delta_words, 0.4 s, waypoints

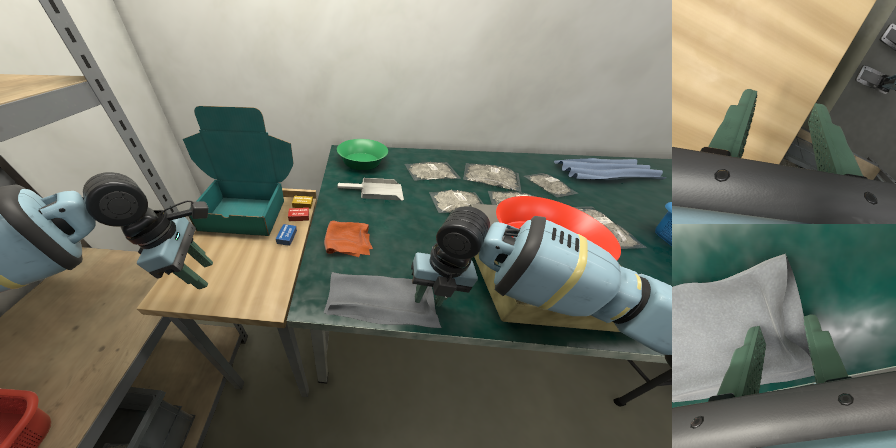R 211 498 300, -3 100 0, 98 3 -17, 35. L -282 422 315, 26 96 6, 18 1 -98, 46. Base. Head 5 42. Camera 517, 0 67 74, 100 0 0

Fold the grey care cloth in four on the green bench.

R down 8 tipaway 0 L right 0 B500500500
